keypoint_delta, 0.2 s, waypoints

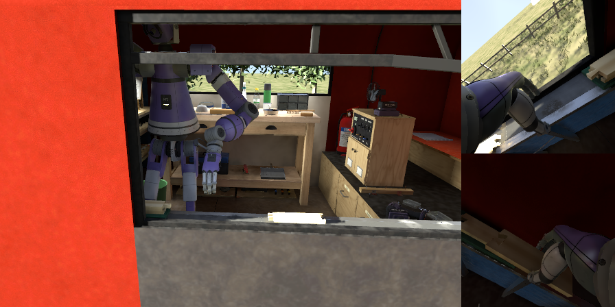R -792 458 1162, 10 99 0, -5 0 -100, 50, tips 15 14 124, 21 79 125, 4 80 125, -13 79 121. L -85 465 1117, 0 100 0, 6 0 100, 68, tips 15 -5 124, 21 -88 125, 4 -88 125, -13 -89 122. Base. Camera 1293, 0 28 96, 100 -1 0

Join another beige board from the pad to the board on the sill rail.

R500500499500499487502500516t501532492i499477496m500495499r500494499 L501499500499500504498500496t500500500i500499500m500499500r500500500 B501466500
